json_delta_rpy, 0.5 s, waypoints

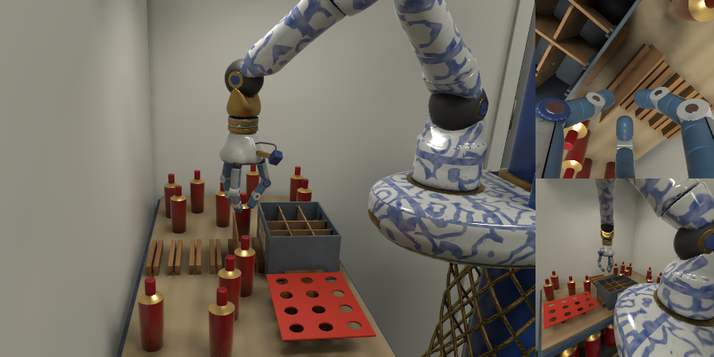R 502 0 147, 0 0 -100, 99 16 0, 24, tips 0 -20 147, 17 10 146, -17 10 147. Base. Camera 583 880 485, -14 -94 -31, -99 14 4

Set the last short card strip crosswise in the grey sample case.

{"arm": {"position": {"x": 13.7, "y": -4.8, "z": -19.9}, "rotation": {"roll": -0.1, "pitch": -0.2, "yaw": -8.9}, "thumb": {"thumb_x": 0.0, "thumb_y": 0.4, "thumb_z": 0.0}, "index": {"index_x": 0.1, "index_y": 0.1, "index_z": 0.0}, "middle": {"middle_x": 0.4, "middle_y": -0.2, "middle_z": -0.1}}, "base": {"forward": 0.3, "left": 0.1, "turn_left": 0.0}}
